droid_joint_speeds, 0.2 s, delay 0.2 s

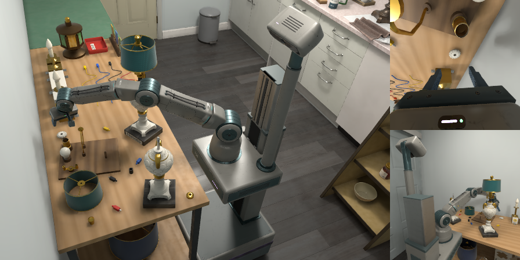R joints 24 59 -6 47 -17 54 -122, 721 -403 129, 17 -45 -88, 97 25 7, 67. Torso joints 451. Base. Camera 708 940 1204, -34 -66 -67, -91 41 5

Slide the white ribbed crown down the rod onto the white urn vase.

[0.06, 0.28, 0.04, -0.21, -0.06, -0.12, -0.17, 0.39, 0.000, 0.000, 0.000, 0.00]
